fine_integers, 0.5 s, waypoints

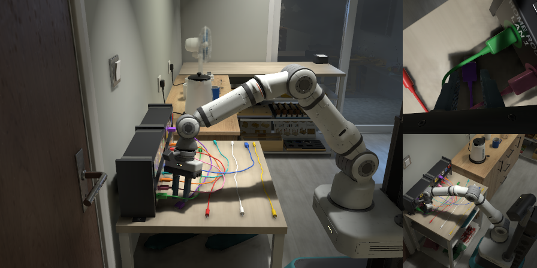R 687 167 34, 12 22 -97, 88 -48 0, 27. Base. Camera 637 1154 624, -2 -93 -36, -100 2 -1
68732,16658,3377,-25804,-15230,-3276,2721,0,0,0

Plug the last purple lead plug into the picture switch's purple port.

68799,16991,1773,-26168,-14684,-3319,2738,3,0,0
